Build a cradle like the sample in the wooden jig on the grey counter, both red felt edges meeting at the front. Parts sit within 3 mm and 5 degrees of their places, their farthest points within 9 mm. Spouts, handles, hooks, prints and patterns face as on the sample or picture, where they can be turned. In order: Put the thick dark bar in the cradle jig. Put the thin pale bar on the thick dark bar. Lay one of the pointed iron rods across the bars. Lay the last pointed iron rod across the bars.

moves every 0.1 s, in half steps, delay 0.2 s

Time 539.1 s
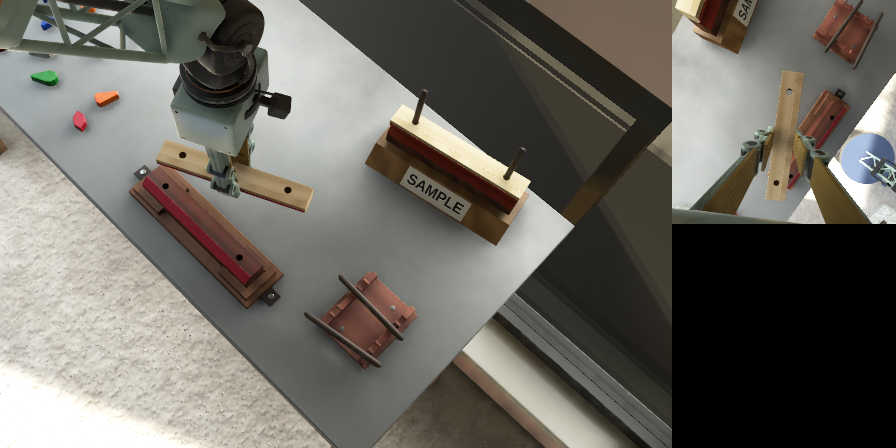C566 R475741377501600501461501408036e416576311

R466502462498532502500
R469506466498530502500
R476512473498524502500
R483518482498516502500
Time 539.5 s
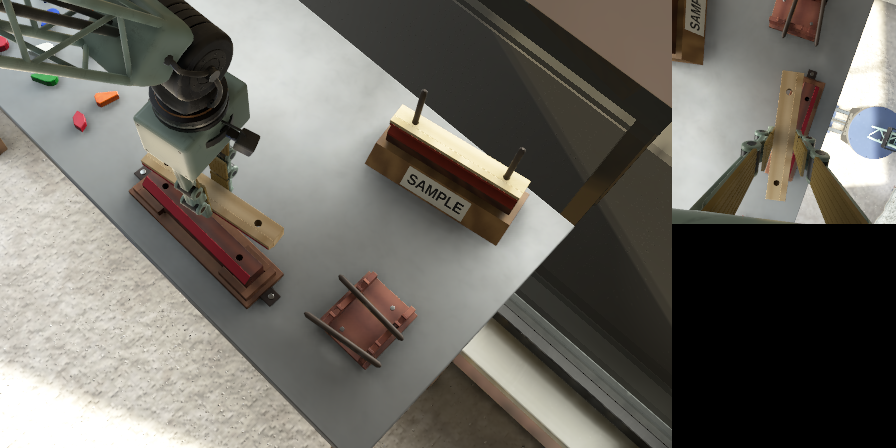C566 R467742369501600501439501421036e413570307

R491522491498508502500
R495520497498504500500
R500516498
R500510500
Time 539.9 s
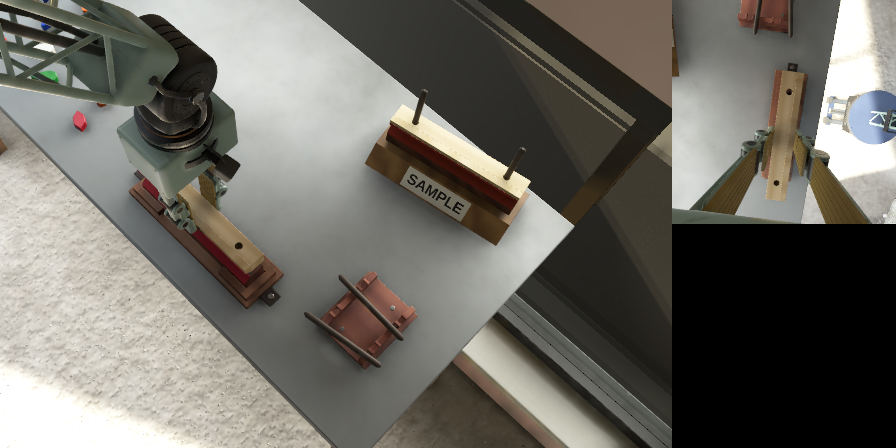C566 R464746365500600500430500428036e414571308

hold
R500500500
hold
R500500500
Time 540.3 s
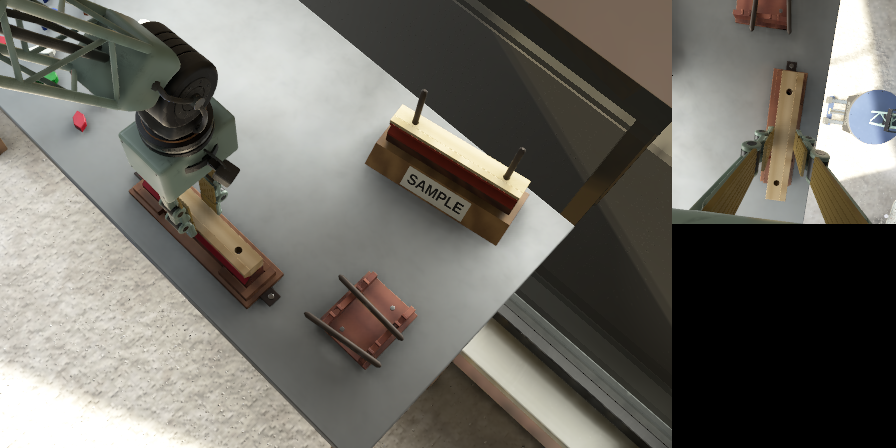C566 R464748365500600500430500428036e414572309

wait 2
R500500500
R500504500
R500506500
R500506500
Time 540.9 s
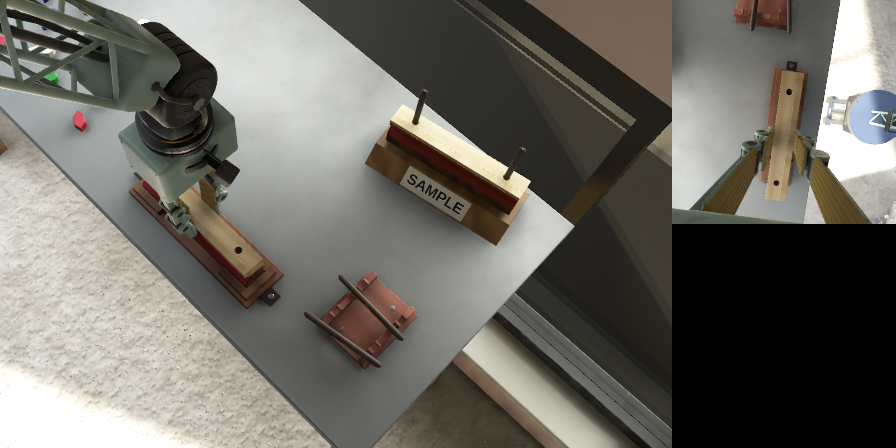C566 R464748365500600500430500428036e414573309

R500504500
R500504500
hold
hold
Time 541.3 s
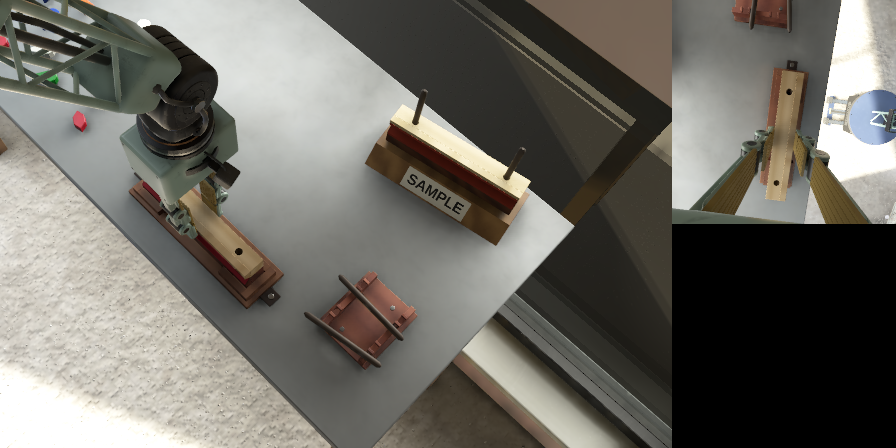C566 R464750365501600499430500429036e414573310

hold
hold
R500502500500500500523
hold
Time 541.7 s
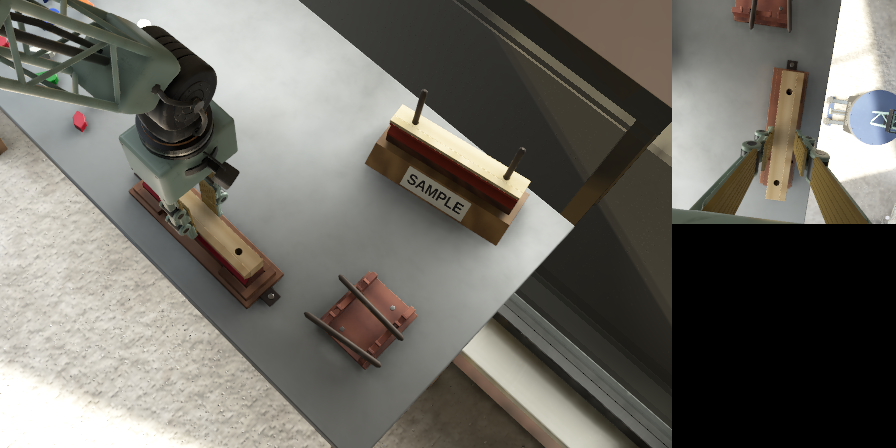C566 R464750365500600500430500428036e414573310

hold
hold
hold
hold
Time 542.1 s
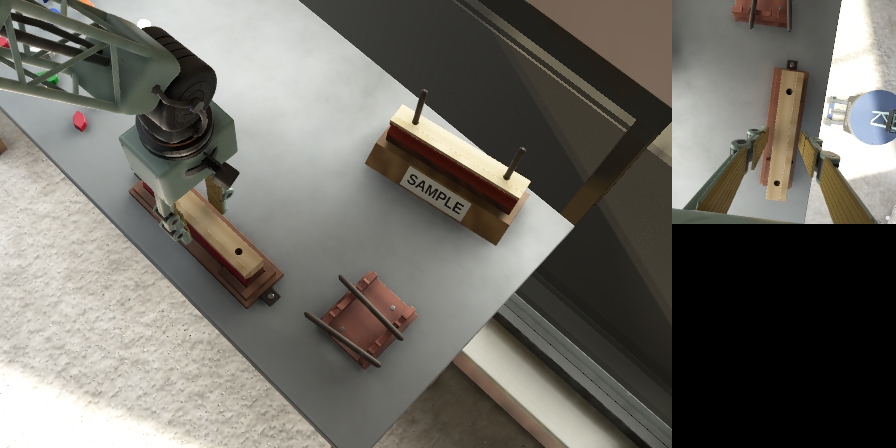C566 R464750365500600500430500428059e415573310

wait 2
R500494500
R500486500
R502472498502500502500
R507462495505500505500
R521458489507500509497
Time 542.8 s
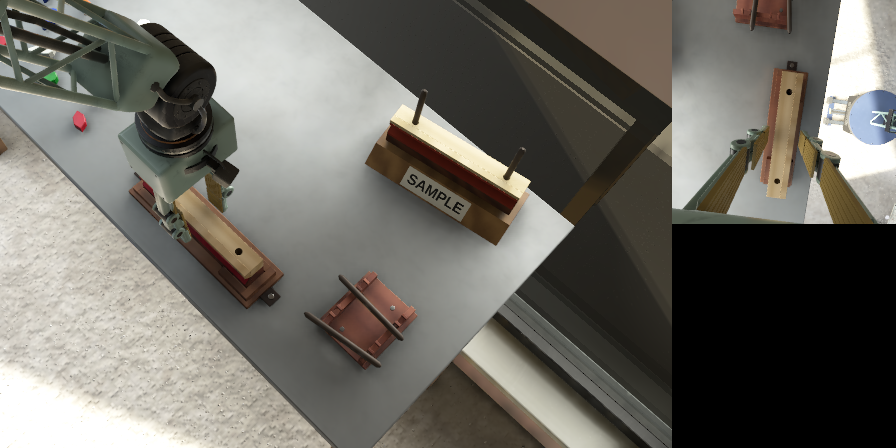C566 R464747365500600500430500428059e414571308

R538460482510500513495
R557468472514502516500
R573476463519502517493
R584486455521502519500
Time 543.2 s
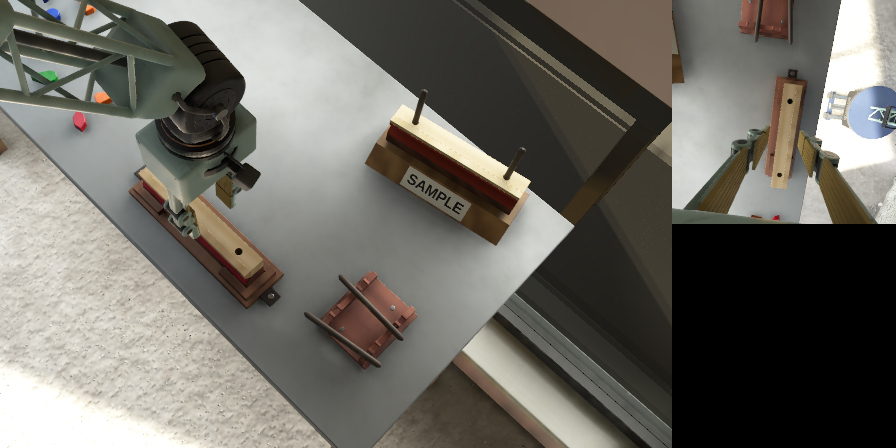C566 R472738361492599507430500429054e419568299

R590492455521502521496
R594496452519502519500
R594500454519502519495
R590504455521502517500
